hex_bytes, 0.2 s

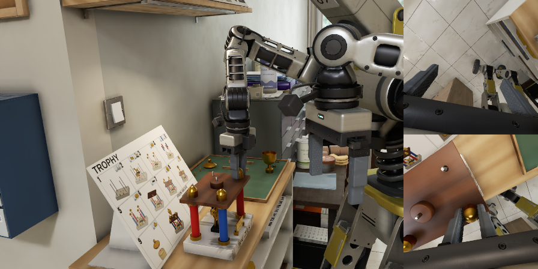R 80 367 962, -2 100 1, 63 0 78, 24. L 196 230 542, 0 100 0, -18 0 98, 110. Base. Camera 535, -2 25 97, 100 6 0

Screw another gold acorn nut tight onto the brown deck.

8007FF8007E1803D2ED2E800800800800800800000800800800
